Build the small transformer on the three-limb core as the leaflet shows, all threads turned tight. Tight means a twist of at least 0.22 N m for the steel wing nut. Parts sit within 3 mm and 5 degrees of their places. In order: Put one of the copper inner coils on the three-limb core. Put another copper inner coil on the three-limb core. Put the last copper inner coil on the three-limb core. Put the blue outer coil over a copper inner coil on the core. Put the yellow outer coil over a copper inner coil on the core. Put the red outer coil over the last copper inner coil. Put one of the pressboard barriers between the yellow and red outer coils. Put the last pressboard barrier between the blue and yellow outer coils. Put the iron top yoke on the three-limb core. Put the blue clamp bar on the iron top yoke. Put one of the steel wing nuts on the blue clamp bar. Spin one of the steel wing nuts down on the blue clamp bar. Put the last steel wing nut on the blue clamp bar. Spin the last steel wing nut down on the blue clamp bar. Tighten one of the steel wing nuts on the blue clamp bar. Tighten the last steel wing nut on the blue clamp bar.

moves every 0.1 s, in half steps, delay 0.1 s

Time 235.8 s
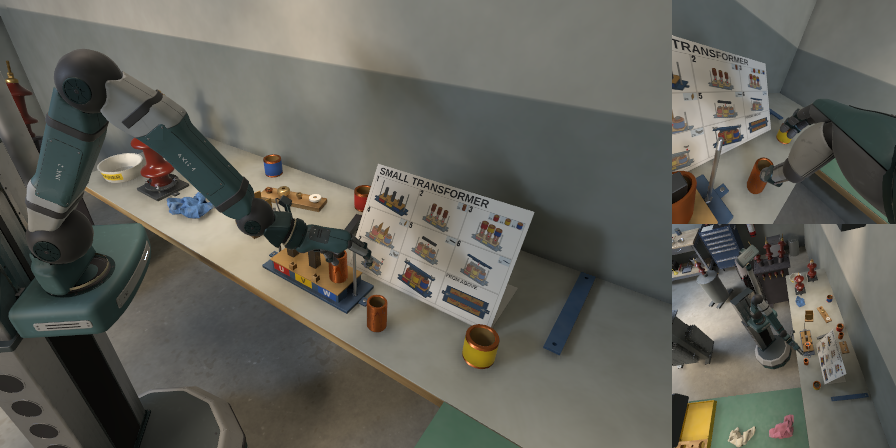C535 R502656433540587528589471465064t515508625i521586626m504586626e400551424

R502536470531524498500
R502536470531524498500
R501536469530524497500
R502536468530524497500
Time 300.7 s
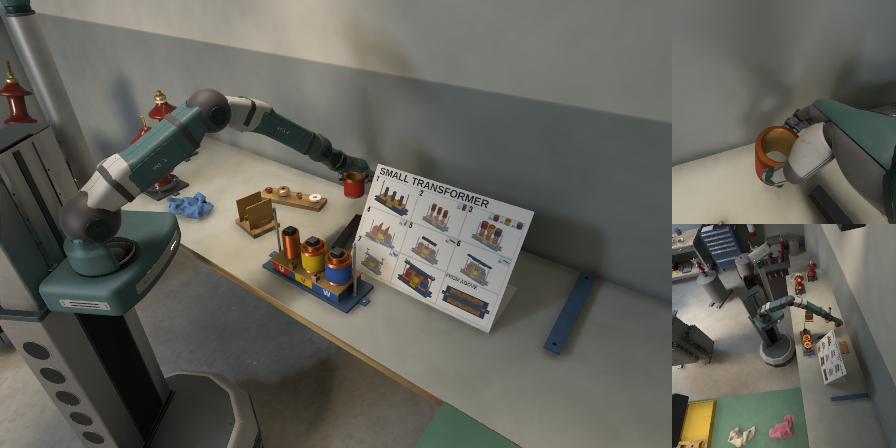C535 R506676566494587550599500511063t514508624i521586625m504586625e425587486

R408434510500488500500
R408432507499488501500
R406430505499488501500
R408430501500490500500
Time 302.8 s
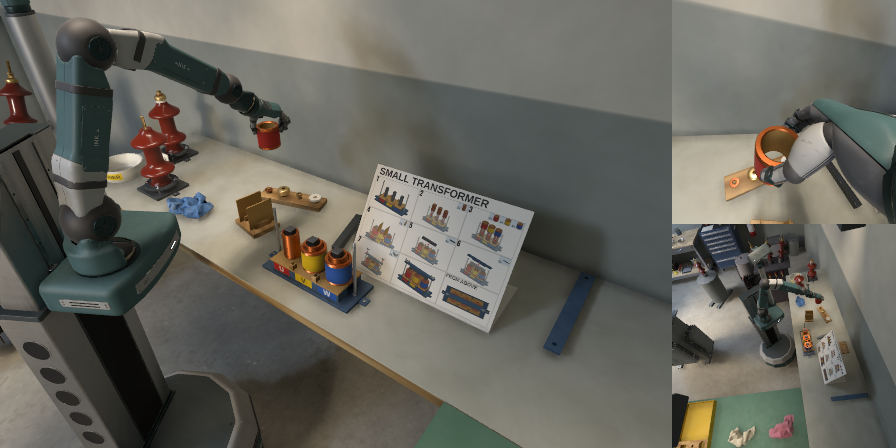C535 R443630563482587546593500537064t515508624i521586625m504586625e383545461

B497500496
Rt501520498 B488500484
B474501466
R497494497 B462502448
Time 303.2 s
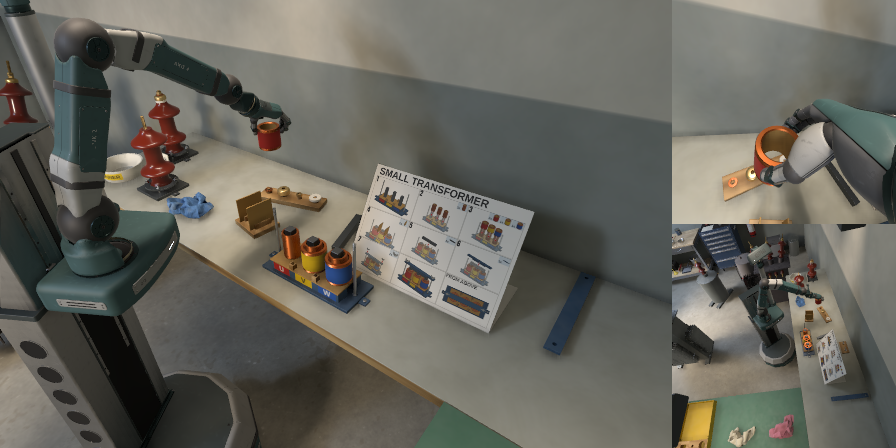C535 R444630561483587547594500534063t515508624i521586625m504586625e381545461

B453503438
R502496496 B449503433
B449503433
R499496499 B453503438
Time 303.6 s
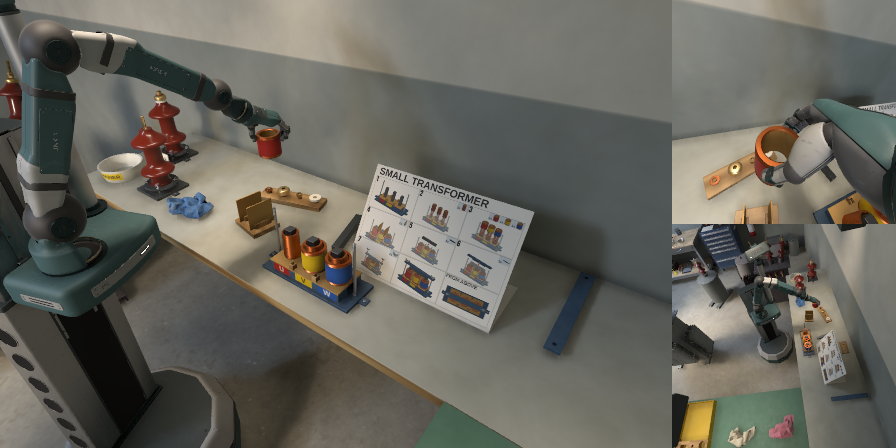C535 R445630546492587549599500517063t514508624i521586625m504586625e367545459

B460502448
B472501464
R500498500 B486501482
R501498499 B499500493
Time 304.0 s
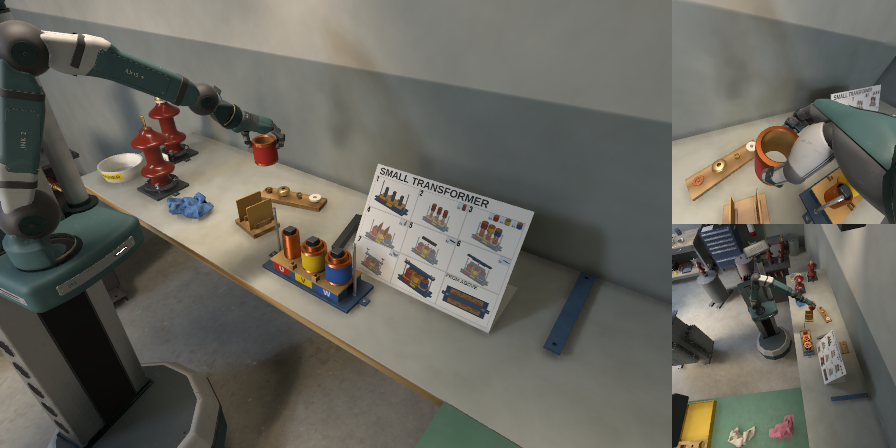C535 R444630536499587550600500503063t514508624i521586625m504586625e352545460

R500498500 B509500496
R500496500 B518500491
Rt504520499 B526500485
B534500479
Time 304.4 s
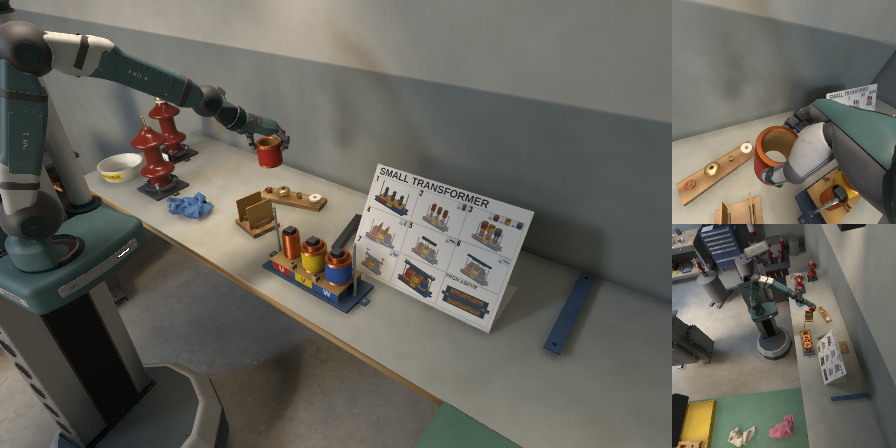C535 R451630530500587550600500501063t514508624i521586625m504586625e358545456

R502496496 B541499475
B548499471
R500496497 B554499469
B560498467
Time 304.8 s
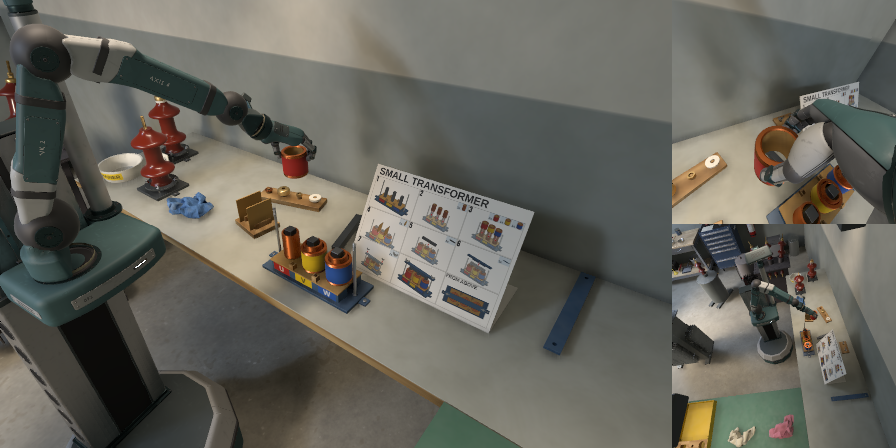C535 R474630510503587550600500494063t515508625i521586625m504586625e375545444

B565498464
R500496497t501520498m500494500 B568498463
B571498462
B573497459
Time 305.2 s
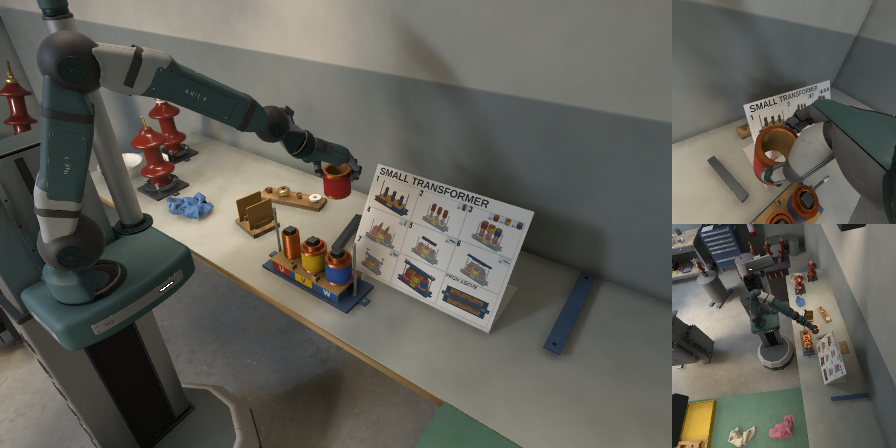C535 R503630479509587549599500483063t515508625i521586625m503586625e398545423

B575497458
B575497459
B574497461
B572497461
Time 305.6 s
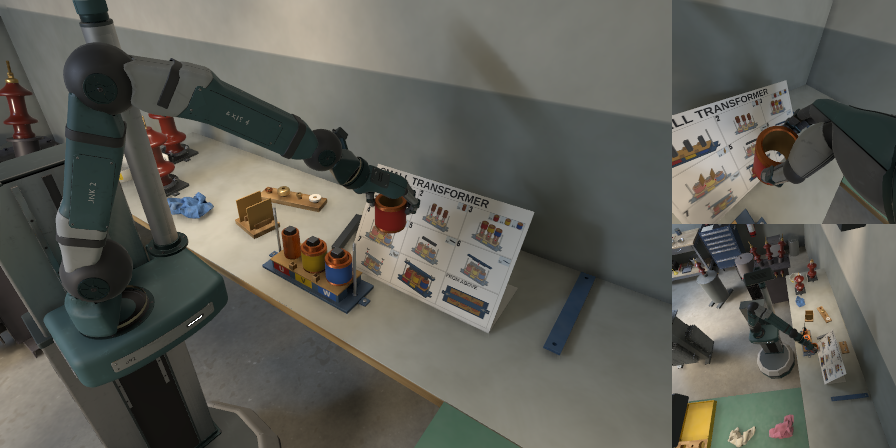C535 R532630440514587548596500471063t514508625i521586625m503586626e421545398

B568497463
B565498466
B560498469
B555498471
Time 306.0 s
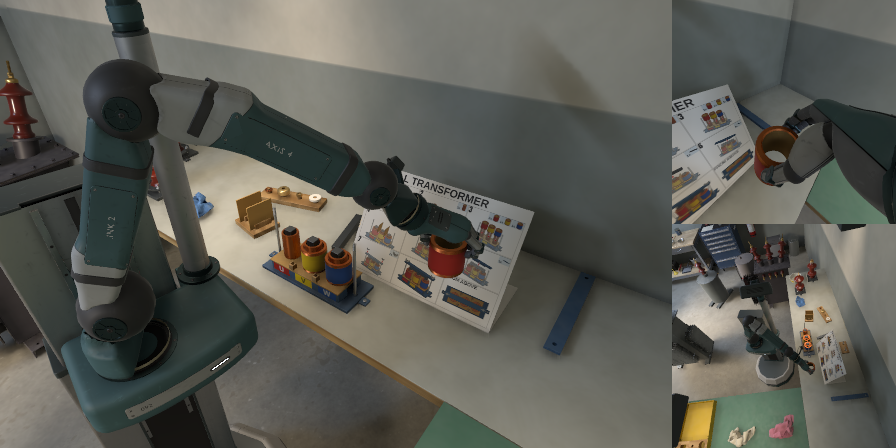C535 R553630404519587546592500462063t514508625i521586625m503586626e438545374

B548498473
B542499479
B534499483
R497496503 B527499486
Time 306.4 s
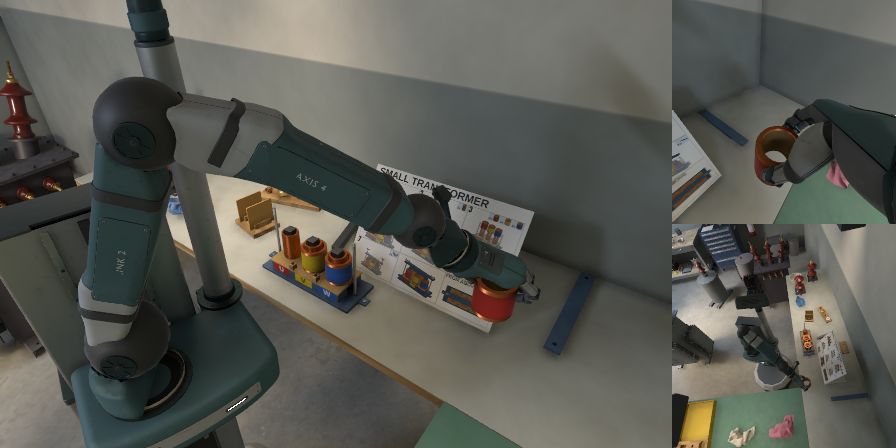C535 R565630379522587545589500455063t514508625i521586625m503586626e449545357

B518499489
B510499496
B503499501
B500499508
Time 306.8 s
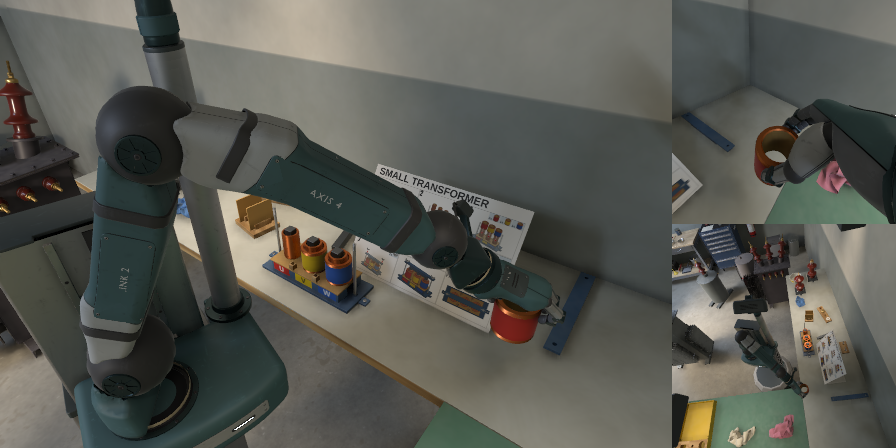C535 R568630372523587544589500454063t514508625i521586625m503586626e451545352

B499499517
B500499528
R499496501t504519498 B500499538
B500499547
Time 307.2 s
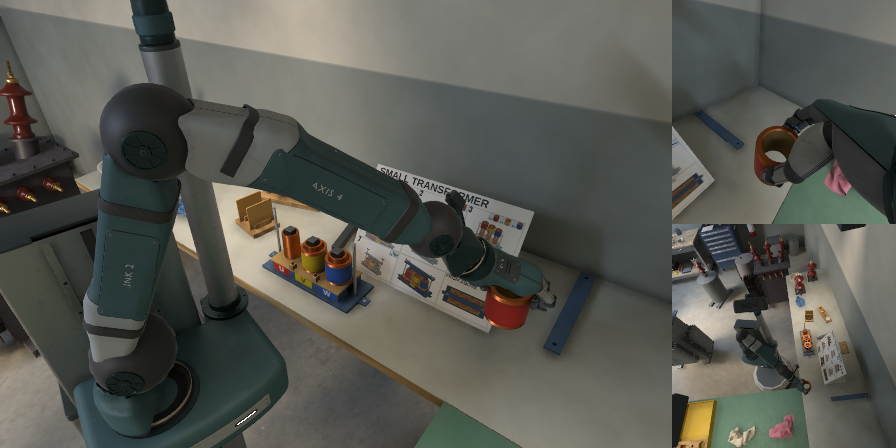C535 R567630384520587546592500460063t514508625i521586625m503586626e452545354

R499494501 B500499555
R499494501 B500499562
R499496501 B500499569
R497496503500500500500 B500499574
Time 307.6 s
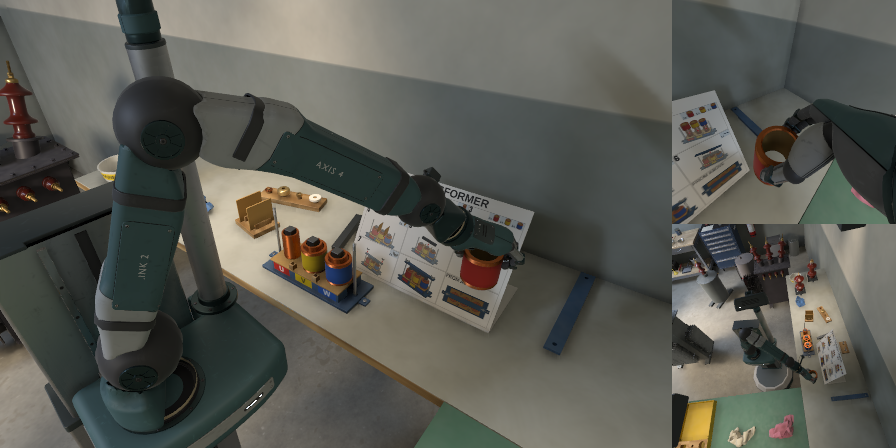C535 R562630406513587548597500474063t515508625i520586625m503586626e452545359

B501499579
B501499582
B501499585
B500499586
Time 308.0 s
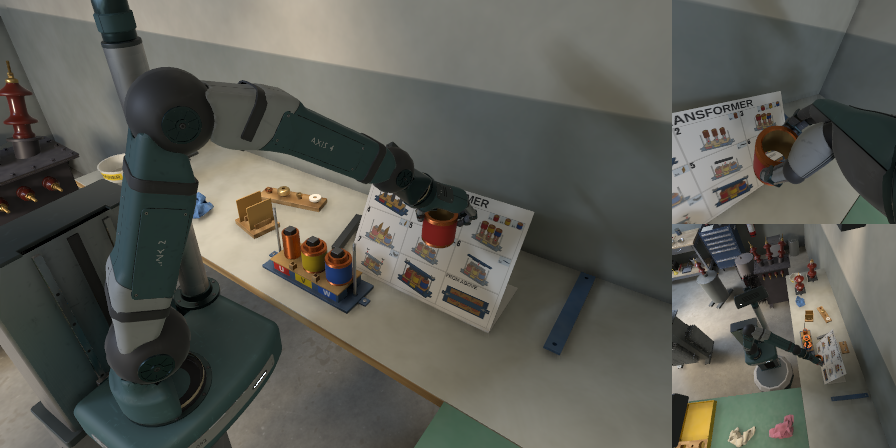C535 R545630443500587550600500500063t515508625i520586625m503586626e451545370

Rt501519498 B500499585
B501499583
B501499581
B501499578
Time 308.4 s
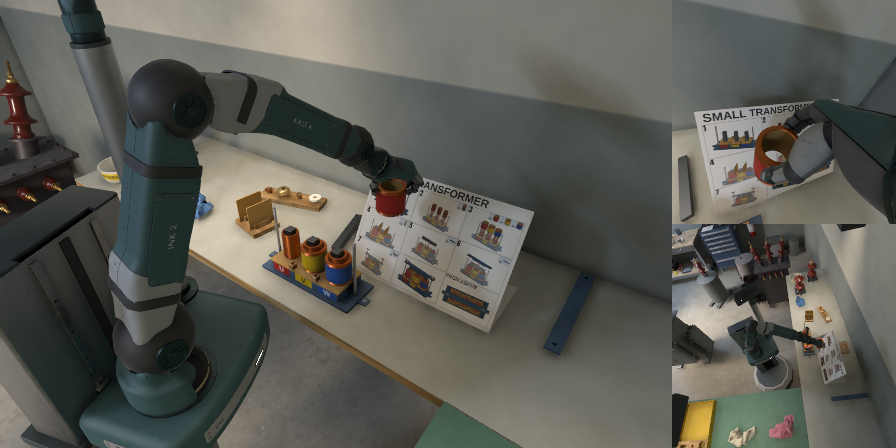C535 R525630469489587549598500522063t514508624i520586625m503586626e449545377

B501499573
R499496499 B501499567
B501499561
B501499553
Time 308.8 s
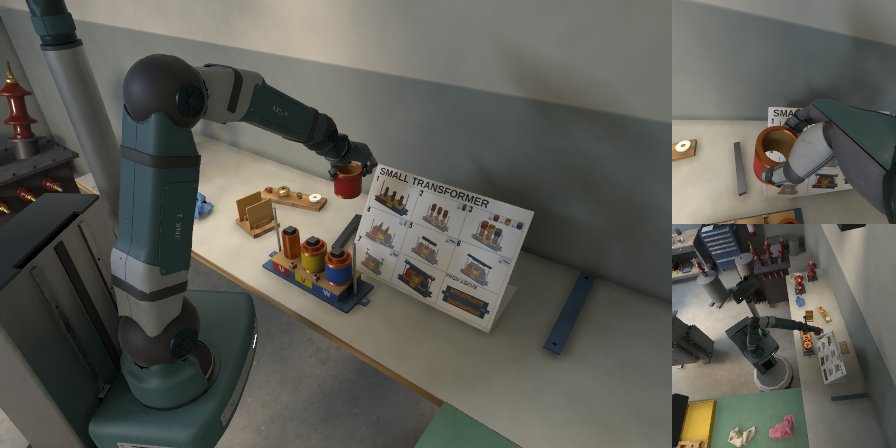C535 R498630491478587545590500543063t514508624i521586625m503586626e444545385

B501499544
R500496497 B500499535
R500496497 B500499525
R500496497 B501499515
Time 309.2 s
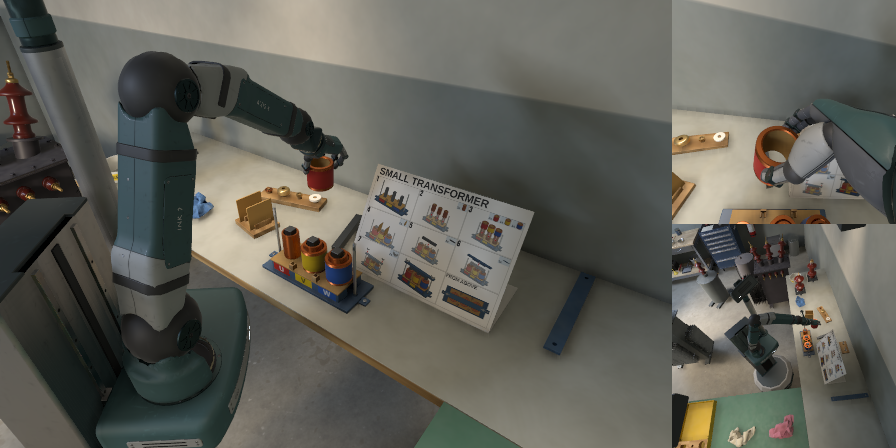C535 R484630499474587543585500552063t514508624i521586625m503586626e442545388

R503496497
hold
hold
R497498497 B500500500
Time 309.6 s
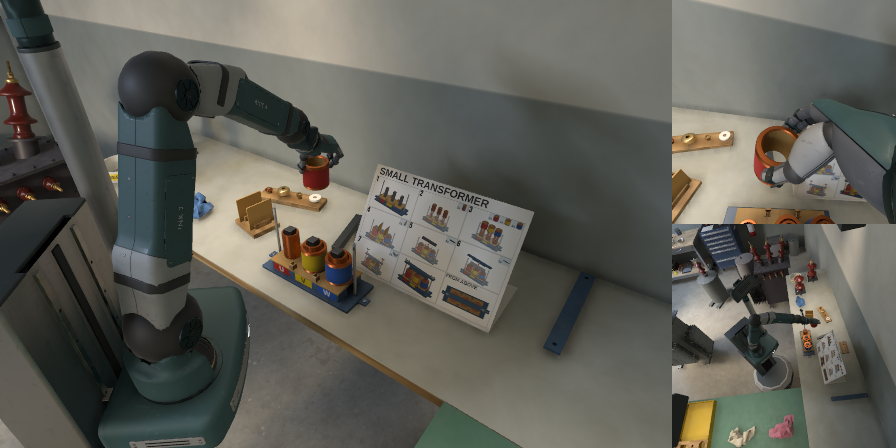C535 R482630500473587542585500553063t514508624i521586625m503586626e441545388

R488510490500498500500
R471526481500496500500
R449548469500492500500
R433564461499490499500
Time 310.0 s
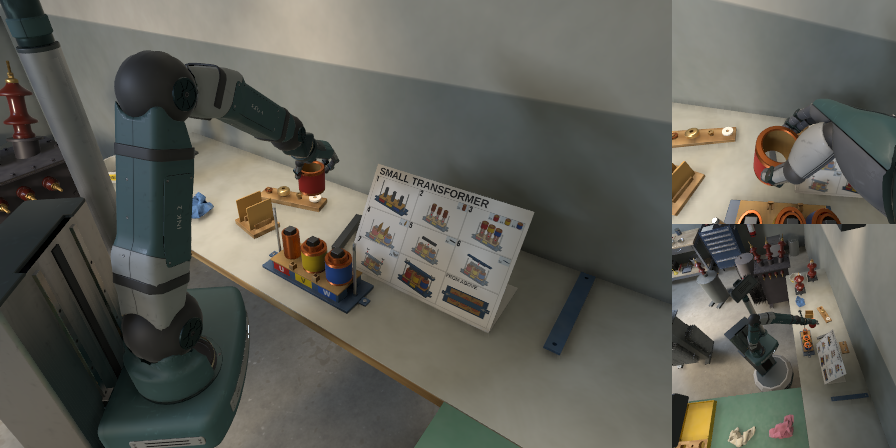C535 R477636496473587541583500556063t514508624i521586625m503586626e440544387

R428574458499488499500
R431574461499488499500
R451566472500492500500
R476552486
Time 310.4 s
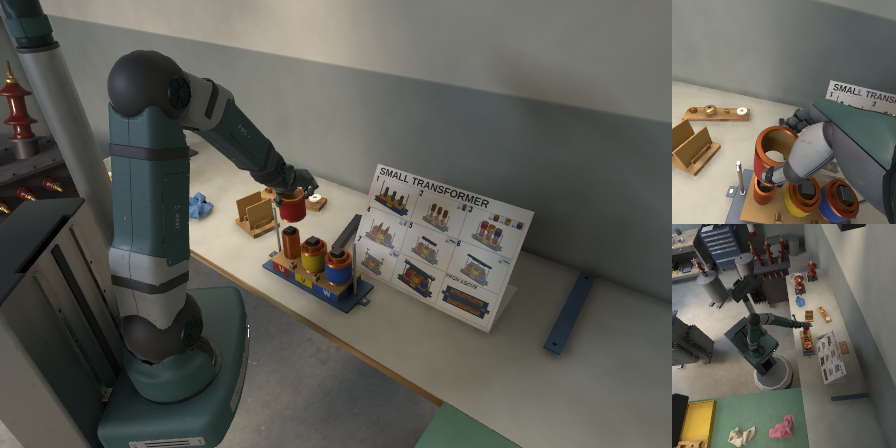C535 R465650489470587539579499562063t514508624i521586625m503586626e439544388

R492528497
hold
hold
hold
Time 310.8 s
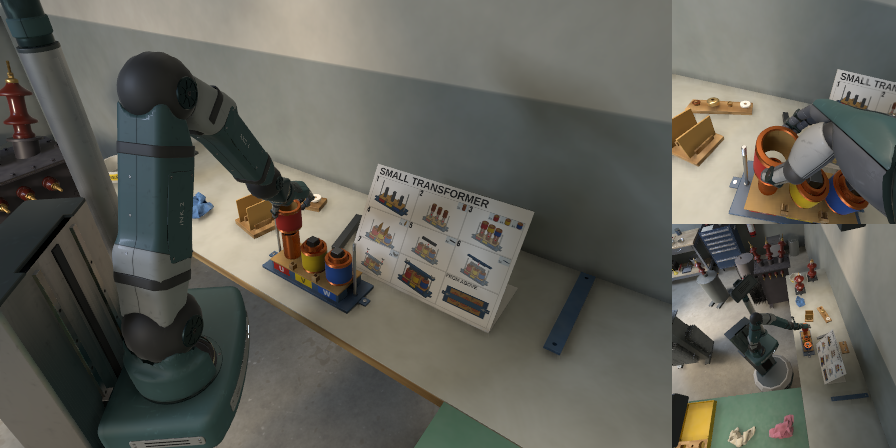C535 R463655488470587539578499562063t514508624i521586625m503586626e439546392

hold
hold
hold
hold
hold
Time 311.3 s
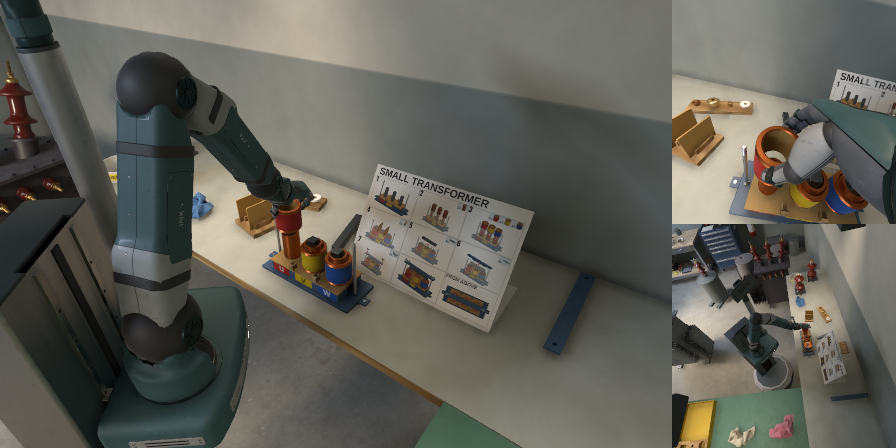C535 R463655488470587539578500562063t514508624i521586625m503586626e439546392

R499496499
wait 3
R497500500497496497500
R497504500493492496500
R499512501493494496500t504520499m501493499
R500522500497496497500
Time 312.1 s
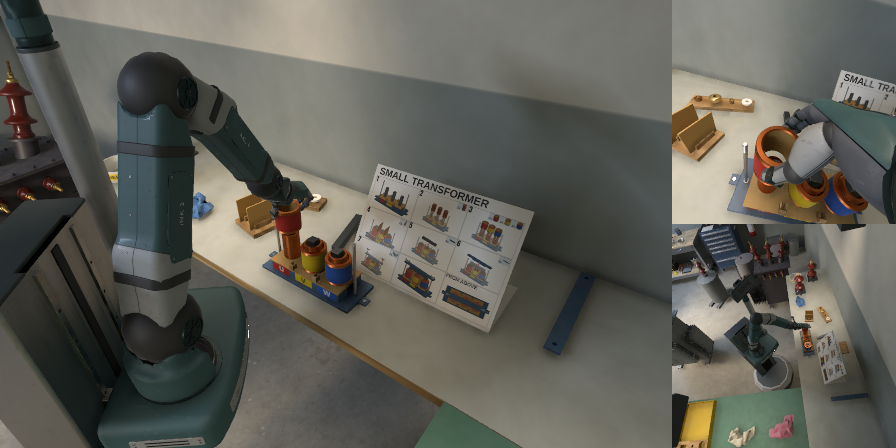C535 R463656489470589535576500565063t514508624i521586625m503586626e439546392

R499536499
R500546497
R500556497t501520498
R501562499
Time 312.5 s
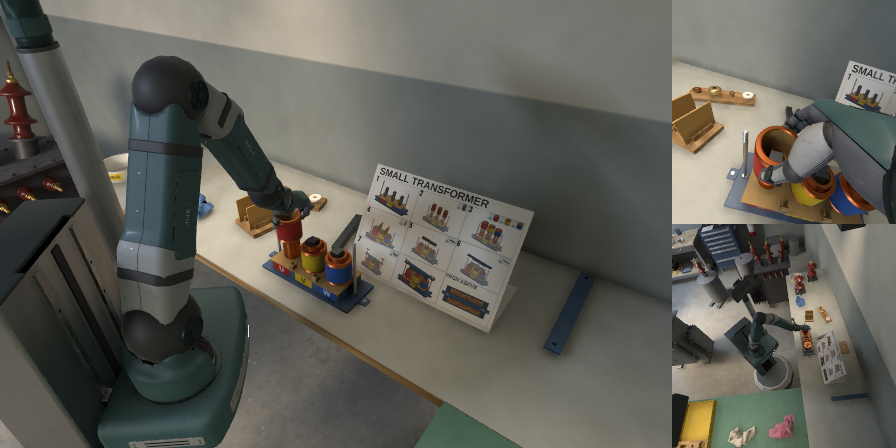C535 R463665489471589534575499566063t516508625i521586625m504586626e441549398

R499558499
R500548500
R500534497
R500524497
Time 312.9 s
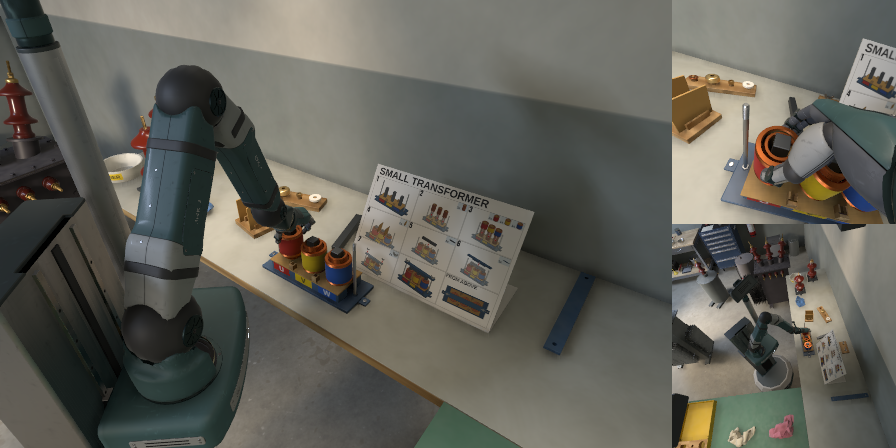C535 R462677489471589534575500566063t515508625i521586625m504586626e444554407

R500510497
R500500500
hold
hold
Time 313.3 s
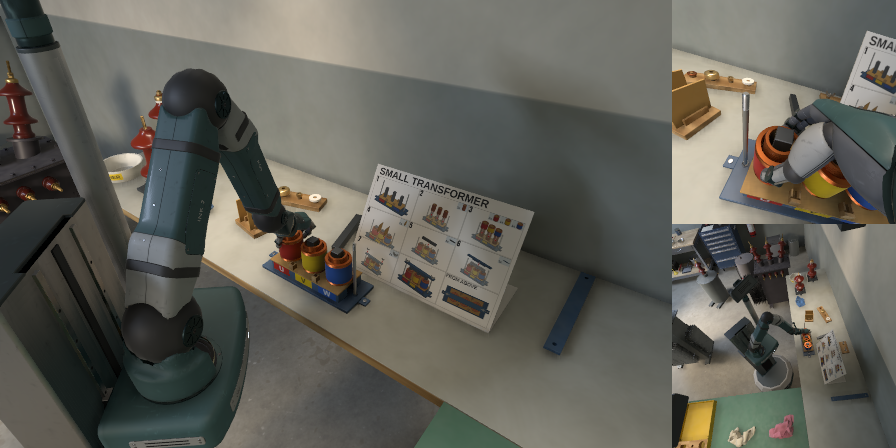C535 R462680489471589534575499566063t515508625i521586625m504586626e445556410

R500500500t501510500i500494500m500497500
Rt499500500i500499500m500499500
R500498497t500498500i500502500m500502500
Rt500496500i500504500m500504500
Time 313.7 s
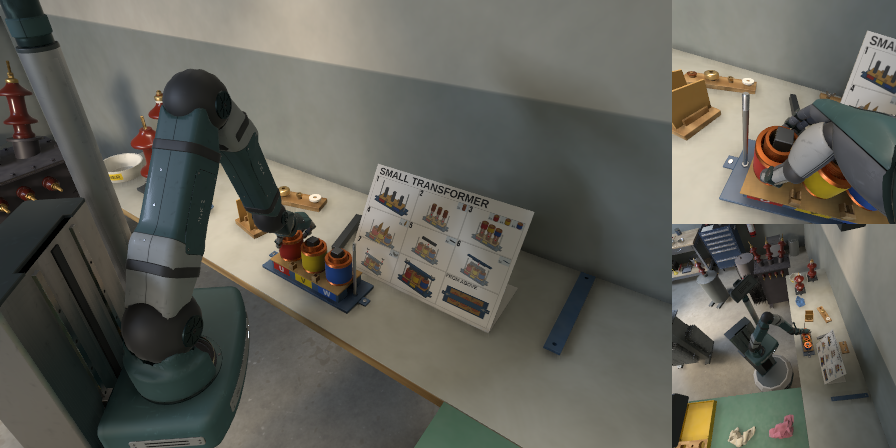C535 R463680489471589535576499566066t514506625i521587625m504587626e445556410

Rt500493500i500508500m500508500
Rt501493500
Rt501496500i500504500
hold
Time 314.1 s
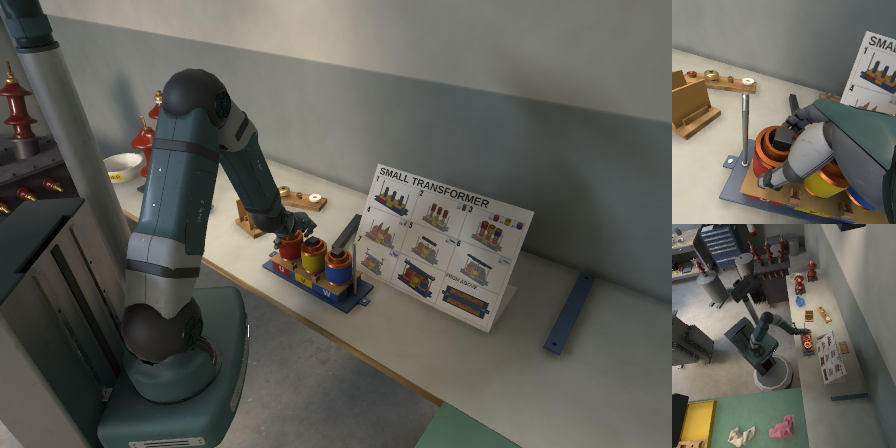C535 R463680488471589534576499566081t515499625i521595625m504595626e445556410

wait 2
R500480500
R499458501
R494440505500492494500
R485438511499484487500
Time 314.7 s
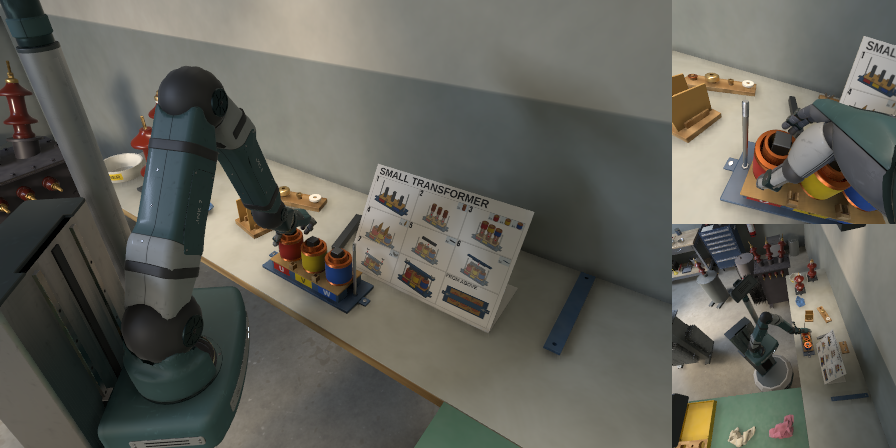C535 R462674489471589534575499566081t515499625i521595625m504595626e443553405

R478458518498476483500
R474482522496472479500t500504500i500494500m501495500
R471498525498470474500t500510500i500488500m501489500
R471500525499468476500t500510500i500488500m500489500
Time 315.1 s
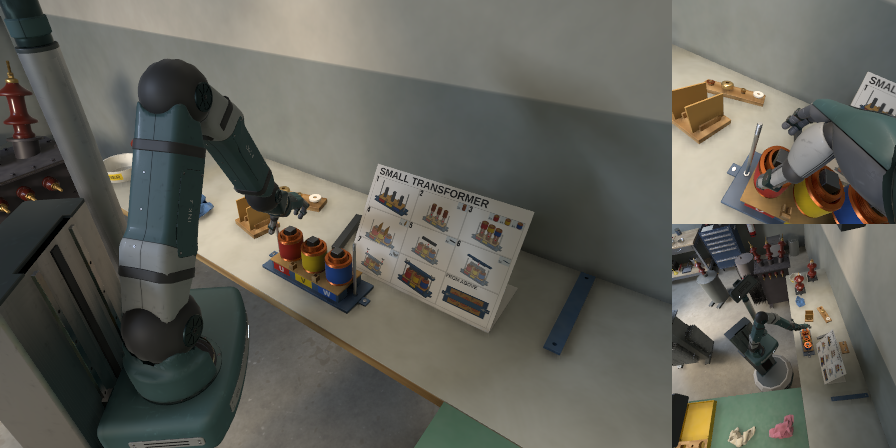C535 R459667491477593529564492576079t515500625i521594625m504594626e441551402

R468500522499470476500t500510500i500488500m500488500
R468498522499470476500t500509500i500488500m500488500
R468500522501470475500t500509500i500488500m500487500
R467500520501470475500t500509500i500488500m500487500
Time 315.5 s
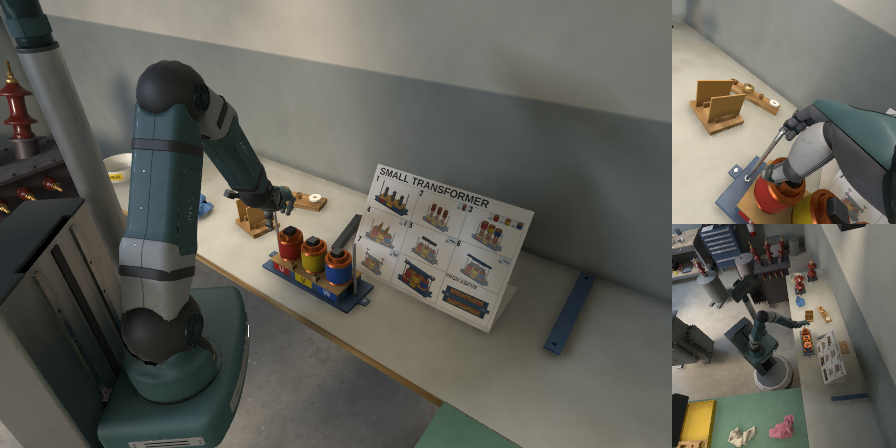C535 R453667497489596524541482590048t516513625i521576625m504577626e439552405

R467500520501470475500t500510500i500495500m500494500
R467500520501470475500t500511500i500495500m500495500
R465500519501470475500t500504499i500496499m500497499
R464500517501470475500t500504499i500498500m500498499
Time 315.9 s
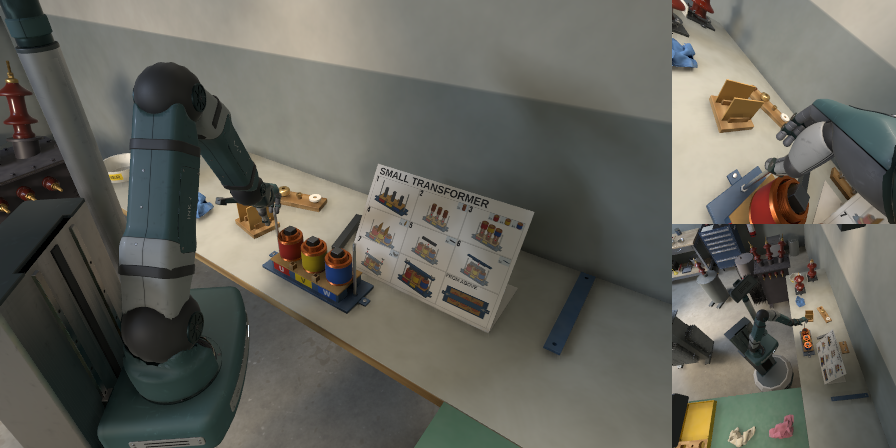C535 R448667500501597523519477595030t516523625i521568625m504568626e437553407

R464500517502470473500t500505499i500497499m500497499
R465500519502470473500t500511498i500494499m500496499
R464502517504472475500t500501500i500499500m500499500
R463502516504472475500i500502501m500502501
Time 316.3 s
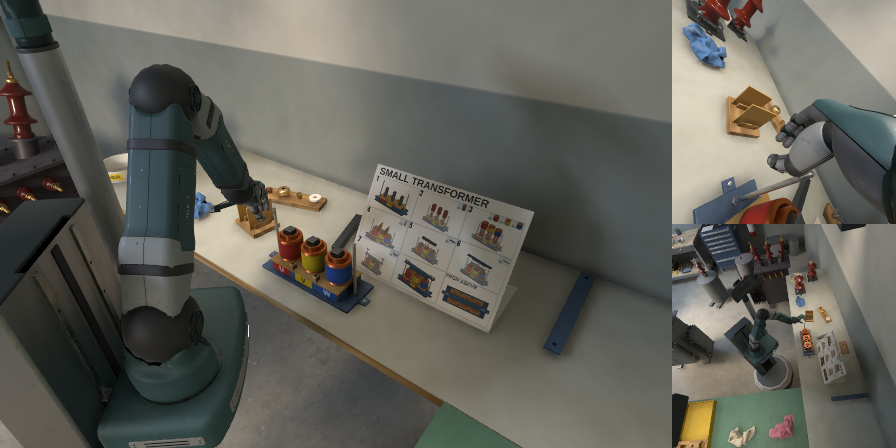C535 R441667504514596526494475597019t516530624i521563625m504564625e434554409

R464502514505472473500
R464502514504472472500
R463502516504472472500
R461500514505472473500
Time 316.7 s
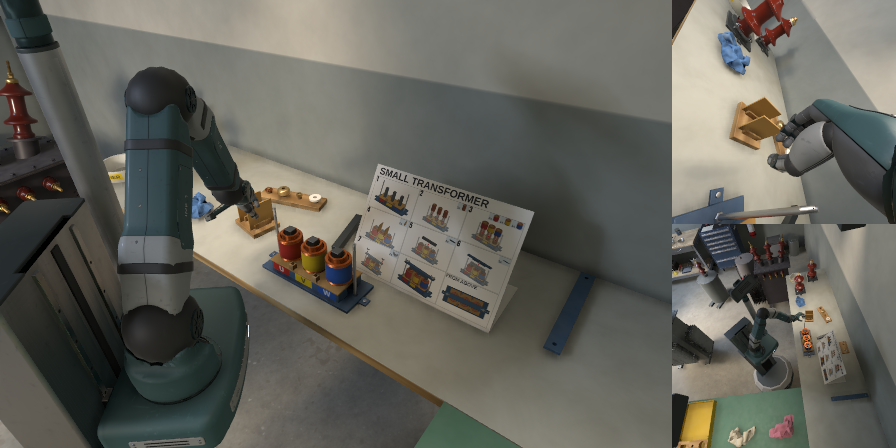C535 R435668508527591533469476592022t515528624i521565625m504566626e431556411

R463502513505472473500
R463502513507472472500
R463502513507472472500
R461502511507474472500
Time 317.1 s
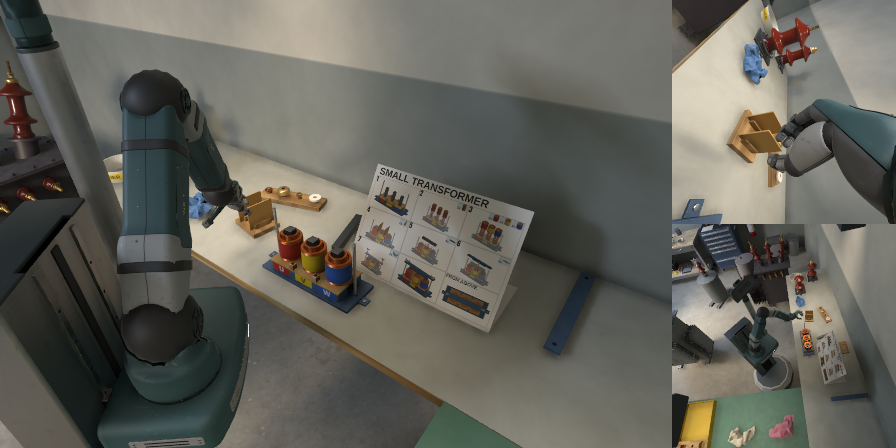C535 R427668512538582544445482581023t515528624i521565626m504566626e427558414

R461502511508474473500
R460504510508474473500
R462504509507474472500
R463502510508476473500
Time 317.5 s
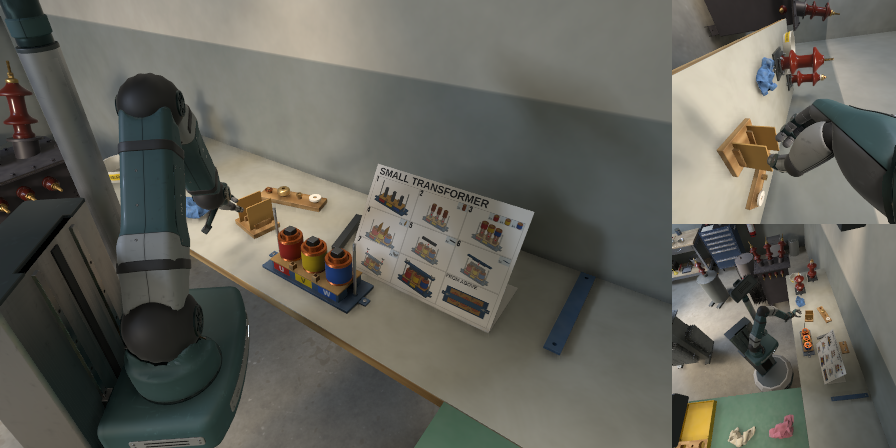C535 R420668514543572554430490570023t515528624i521565626m504566626e425559416

R470502506506480478500
R477502505505486485500
hold
R496500501501498499500
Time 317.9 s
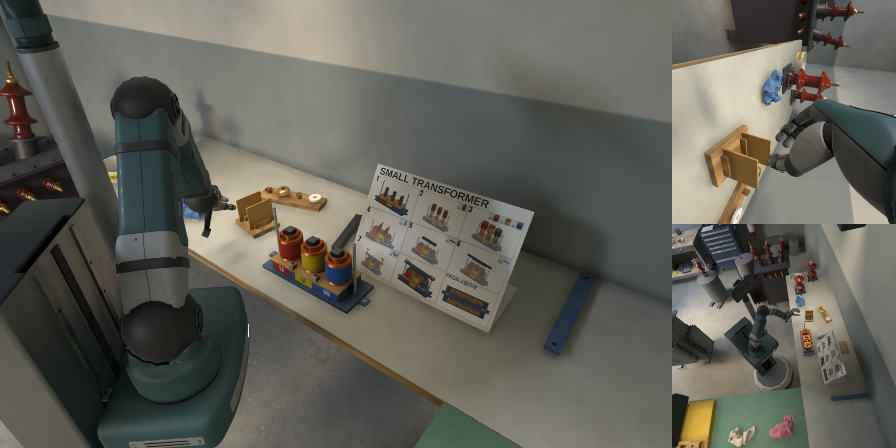C535 R414668516546562563419500559023t515528624i521565626m504566626e422561417

hold
hold
hold
R507508507
R515518519500502500500
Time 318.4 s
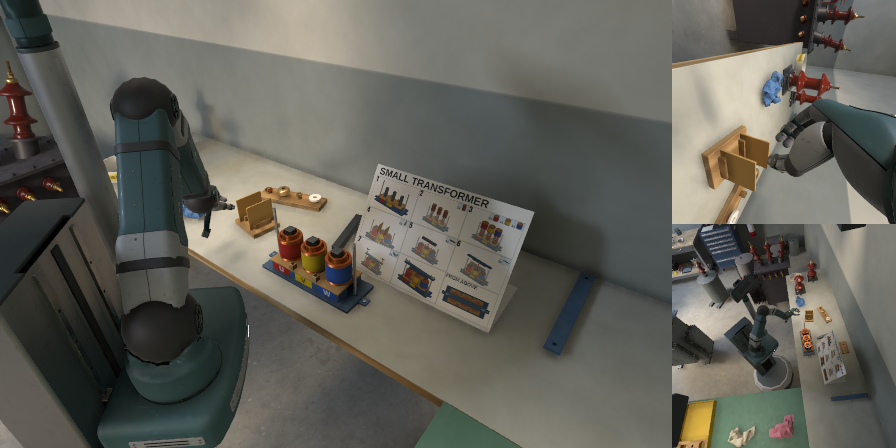C535 R414669517546562564419500559023t515528624i521565626m504566626e422561418

R527534535500506500500
R537544545500508500500
R541548547500508500500
R535542544500506500500
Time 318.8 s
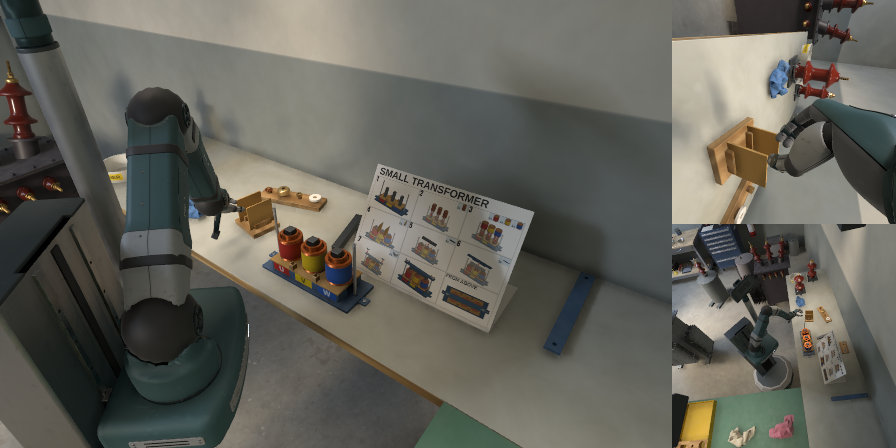C535 R420676524549562562421500562023t515528624i521565626m504566626e423567424

R529532533500506500500
R519522520
R510510510
hold
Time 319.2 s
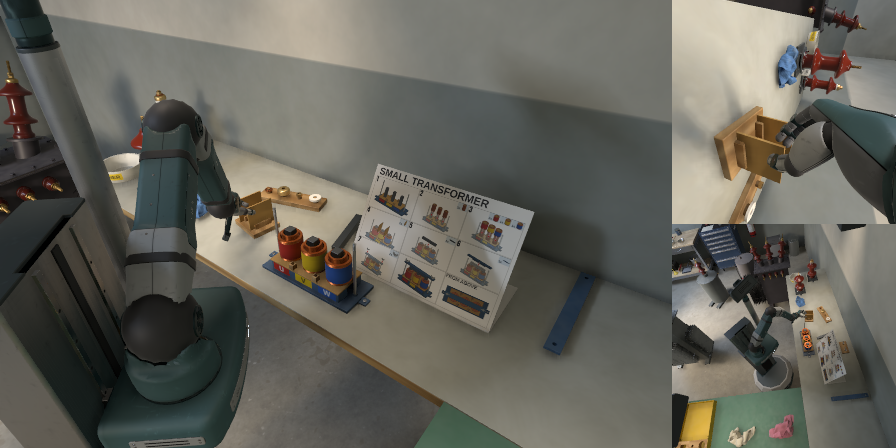C535 R425682530551562560424500565023t515528624i521565626m504566626e425574430

hold
hold
Rt500504501i500494500m500494500
hold
Rt500505500m500494499
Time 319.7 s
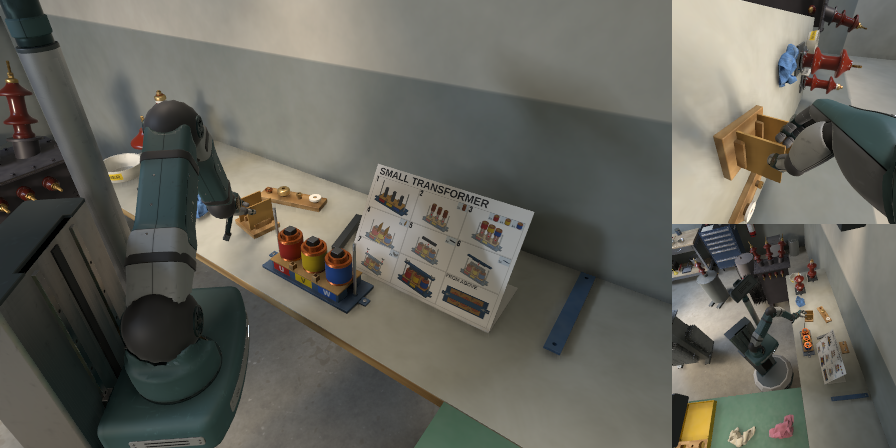C535 R425682530551562560424500565019t516529625i521563626m504563626e425575431

Rt500506500i500494500m500494500
Rt500506500i500494500m500494500
Ri500494500m500495500
Rt499505500i500494500m500494500
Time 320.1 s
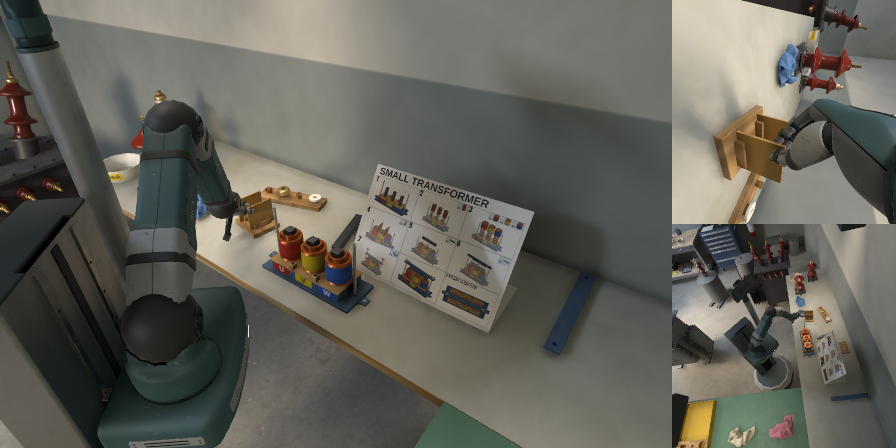C535 R425682530551562560424500565005t516536625i521556626m504556626e425575431

Rt499506500m500495500
Rt500505498i500496498m500499499
Rt501510496i500493497m500499498
Rt502516493i499490495m500497497
